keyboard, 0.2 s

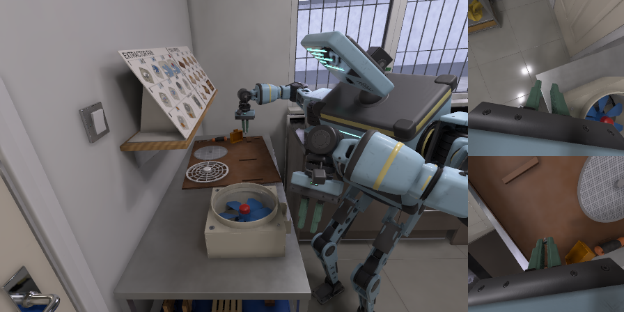R 42 477 1350, 0 100 0, -98 0 18, 8. L 156 410 448, -22 92 -32, -82 0 57, 20. Base. Camera 606, -3 43 90, 100 6 0

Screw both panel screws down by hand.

R> a3 r13 s45 q11 x8 L> a9 f17 w21 i5 q16 l2
